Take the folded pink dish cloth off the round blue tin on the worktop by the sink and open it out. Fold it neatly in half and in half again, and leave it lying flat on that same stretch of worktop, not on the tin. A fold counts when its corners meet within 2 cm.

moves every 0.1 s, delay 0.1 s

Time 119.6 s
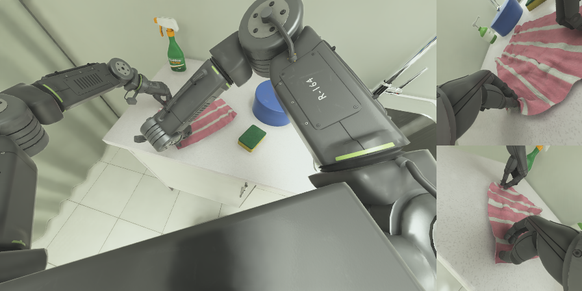C559 R463613327500600499510501600022t512522605i520557605m505556605r492533555l482533550e522527321 L443610371498599516407504463000t512468606i520458606m506457607r491464547l482465543e406547288

Rt500505500i500495500m500495500
Rt500505500i500495500m500495500
Rt500506500i500495500m500495500
Rt500506500i500495500m500495500
Rt500506500i500494500m500495500
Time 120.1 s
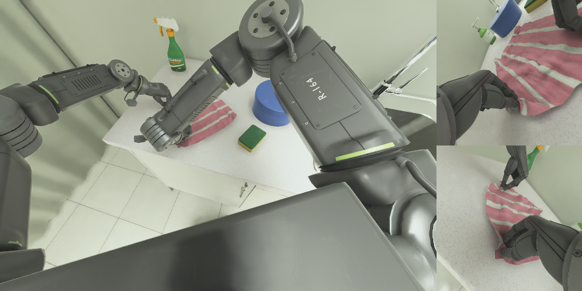C559 R463613327500600499510501600008t512529605i520549606m505549605r492533555l482533550e522527321 L443610369498599516407504463000t512468606i520458606m506457607r491464547l482465543e404546287

Rt500506500i500494500m500495500
Rt500506500i500494500m500495500
Rt500507500i500494499m500494500
Rt501508499i500494498m500494499
Rt501507498i499496498m499497498
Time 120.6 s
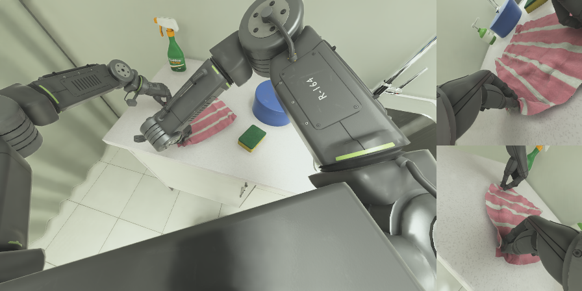C559 R463613327500600499510501600000t512533606i521543606m506544607r492533555l482533550e522527321 L443610369498599516407504463000t512468606i520458606m506457607r491464547l482465543e404546287

Rt501515496i498493497m499493497r500500499l500500499
Rt502521493i496491496m499491495r500500497l500500498
Rt503523492i496489496m499489495
Rl501500498 L501499499
Rt502523492r500500498l501500498
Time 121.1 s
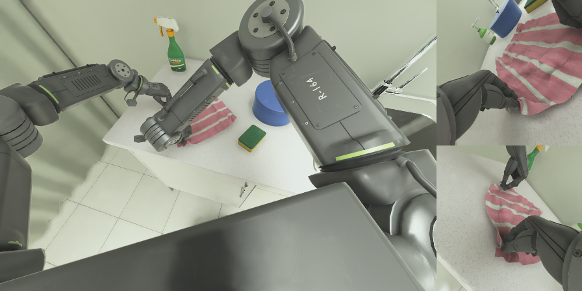C559 R463613327500600499510501600000t512533606i521542606m507543606r492533553l482533548e522527321 L443610369498599516407504463000t512468606i520458606m506457607r491464547l482465543e404546287

Rr500500498
R501502499r500500498l500500498
Rr500500498l500500498
Rr500500498
Rr500500498l500500498
R501494499500499500500r500501498e499490497 L500493498498498499500
R502479498500496500500l500501499e502475493 L499480497493496498500
R503462497501492500500l500501499e510463491 L496466493490494496500
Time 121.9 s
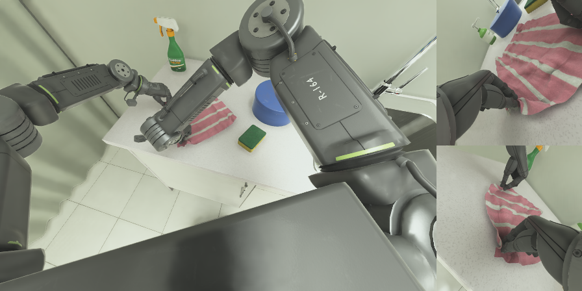C559 R463613327500600499510501600000t512532606i521541605m507543606r492533549l482533544e522527321 L443609369498599515407504462000t512468606i520458606m506457607r491464547l482465543e404546287

R505447495501489500500r499501499e521458491 L493454486489492496500
R507441493501486500500l500501499e529460492 L489447479491491496500
R508441491501483500500e534462491 L487445474495490498500
R508443489501482500500r500501499e536466491 L485445471498490499500
R508445489501482500500e536470489 L484446470499491500500e474469467
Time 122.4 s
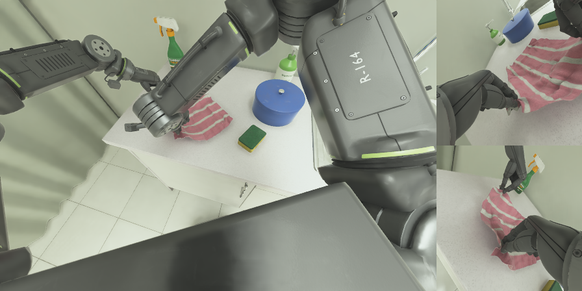C559 R465593325500600501493499600000t512532606i521541605m507542606r491535547l482535543e530510317 L440591363503600503413504451000t512468606i520458606m506457607r491464547l482465543e399534282

R507445488501482501500e536472487 L483446469499491500500e477472466
R507446488501482501500r500501500e534467480 L483447468499491500500e479474465
R506448486501483500500e531469478 L483449466500491500500e481475462
R504451482501484500500e526475480 L482453462500492500500e481478460
R501457477501485500500e520483485 L481458457500494500500e481484457
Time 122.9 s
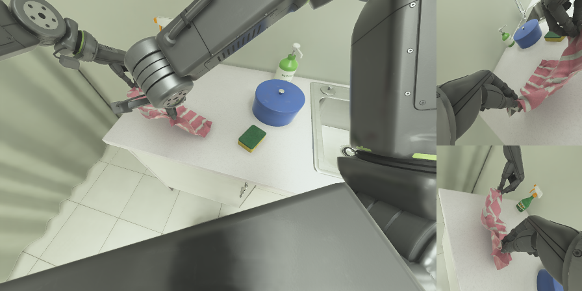C559 R468570321499600502467497594000t512532606i521541605m507542606r492536547l482535543e545496310 L432569350502600503420503440000t512468606i520458606m506457607r491464547l482465543e388521266

R497462473501487500500 L479462453499495500500e480489454
R495467469500489500500 L479467450499496500500e480496452
R493470467500490500500 L478469448499496500500e482500451
R493472465499489500500 L479472447499497500500e483505451
R492474465500489500500 L479473446499497500500e484511451
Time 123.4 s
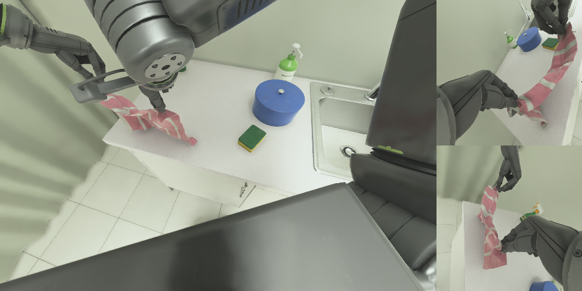C559 R466553309498600503449496586000t512533606i521541605m507542606r492536547l482535543e551489304 L423553331502600503426504433000t512468606i520458606m506457607r491464547l482465543e380516246

R493487467499489500500 L481487449499497500500e486516455
R494509472500491500500 L483509456500496500500
R496533480 L488533469499496500500
R499550489500497500500 L493549483
R500552496e478517517 L498552494499498501500
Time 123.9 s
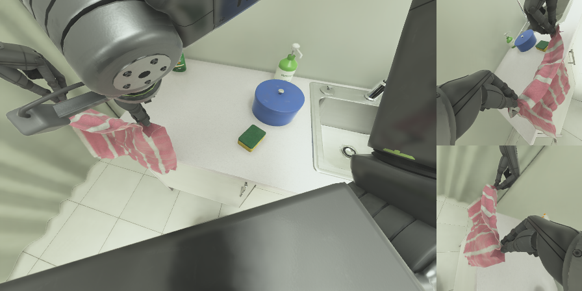C559 R463551297498600503437496578000t512533606i521541605m507542606r492536547l482535543e548487302 L415551311503600503430504429000t512468606i520458606m506457607r491464547l482465543e373525227

R502546499e480518517 L501546498
R502532499e485514512 L502532499
R502517498e491507506 L502516498500499500500
Re496502502
hold
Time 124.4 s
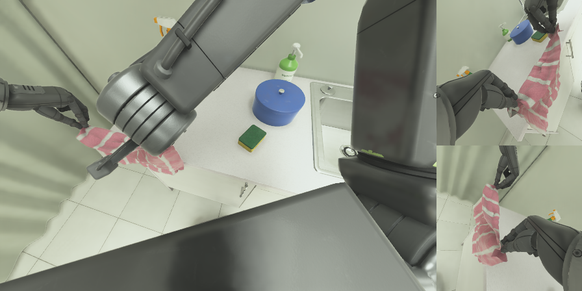C559 R463569296498600503437497577000t512533606i521541605m507542606r492536547l482535543e540492307 L414568309502600502431503428000t512468606i520458606m506457607r491464547l482465543e372532223

hold
L502500500
hold
R502500500
R503499500 L501499499
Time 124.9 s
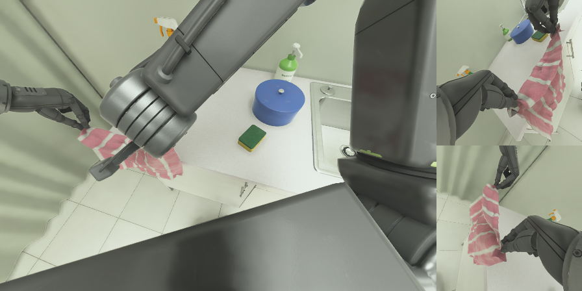C559 R463569296498600503437496577000t512533606i521541605m507542606r492536547l482535543e540492307 L415569309502600502432503427000t512468606i520458606m506457607r491464547l482465543e372532223

R503499501
hold
hold
R501500499
hold
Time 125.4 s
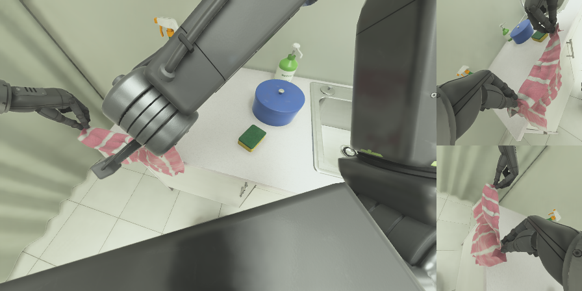C559 R463569296498600503437496577000t512533606i521541605m507542606r492536547l482535543e541492307 L414569309502600502432503427000t512468606i520458606m506457607r491464547l482465543e372532223

hold
R506509508500502500500 L506509509
R510519518500504500500 L510519519500499500500
R515530529500506500500 L515530529500497500500
R517535534500507501500 L516534535e504497537
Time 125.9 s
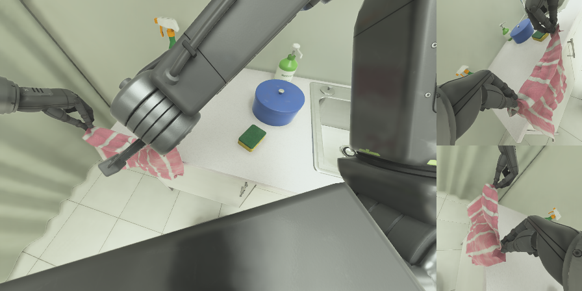C559 R465572299498600503438497579000t512533606i521541605m507542606r492536547l482535543e541494309 L416571312502600502432503427000t512468606i520458606m506457607r491464547l482465543e372531227

R518537535500508501500 L518537536501496500500
R518537534500508500500e507523517 L518538536501496500500
R518536534500508500500e507523516 L518537536501496500500
R519536536500508500500 L518536536501497500500
R519533538500508500500 L518534538501497500500
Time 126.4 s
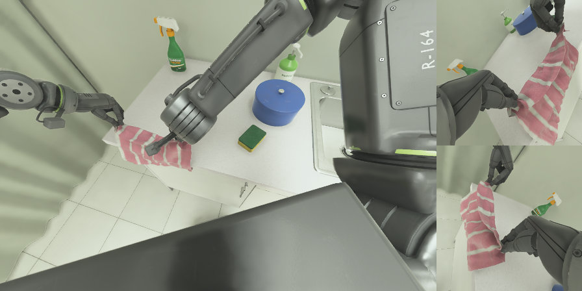C559 R471587313498600502447497585000t512533606i521541605m507542606r492536547l482535543e544503316 L422587327502600502436503424000t512467606i520458606m506457607r491464547l482465543e375530243

R519531540501508500500 L519531540501496501500
R518525540501507500500 L518526541502496501500
R517521539501506500500 L518521541504496501500
R517516540500505500500e523524509 L517516541505497501500e524506539
R517513541501505500500e526528509 L517513541505497501500
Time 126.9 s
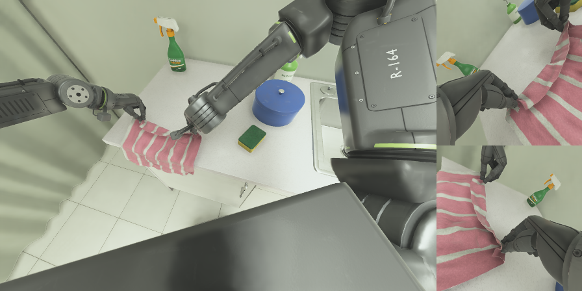C559 R478600330498600502457497590000t512533606i521541605m507542606r492536547l482535543e550514322 L429600344501600503439504421000t512467606i520458606m506457607r491464547l482465543e382532262

R517511542501505500500e527529508 L516511542505497501500
R517510543501504500500e523526506 L516510543505496501500
R516510543500504500500e521527505 L516509543505496501500
R516509543500504501500 L516509543505496501500
R516510542501505501500 L516509543505497501500
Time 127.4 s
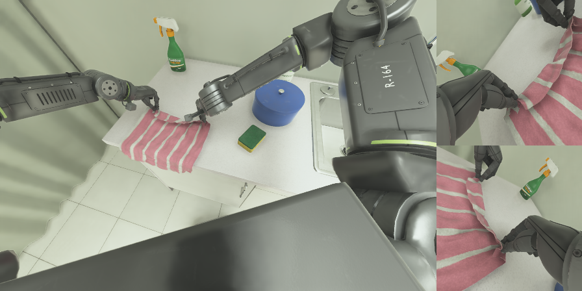C559 R485606349499600503463497593000t512533606i521541605m507542606r492536547l482535543e560525325 L435605363500600509443508418000t512467606i520458606m506457607r491464547l482465543e393535277

R516509542501504500500 L516509542504497502500
R516509542501504500500e507519502 L516509542504497502500
R516509542500504500500e506520502 L515508542505497501500
R515509537500504500500 L514508538505497501500
R512507531501504500500 L512506531504497501500
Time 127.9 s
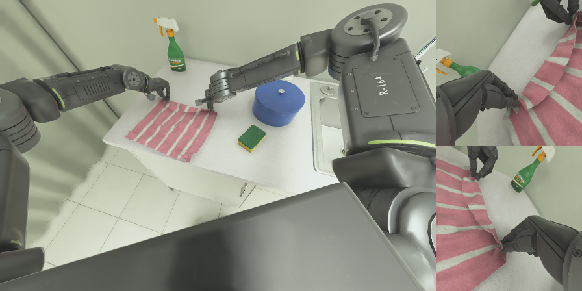C559 R491610367499600502469497595000t512533606i521541605m507542606r492536547l482535543e565533325 L442609381498599515446511416000t512467606i520458606m506457607r491464547l482465543e407545289

R507503519 L507504519
L503501508
hold
hold
hold
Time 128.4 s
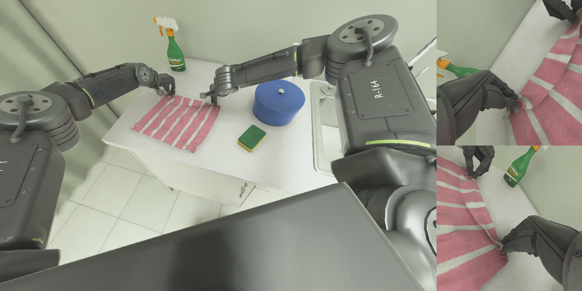C559 R494612376499600503472497596000t512533606i521541605m507542606r492536547l482535543e565535326 L445611390496598518448513416000t512467606i520458606m506457607r491464547l482465543e416550294

hold
hold
hold
R499499498
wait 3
R500499501500493500500 L501499498503506504500
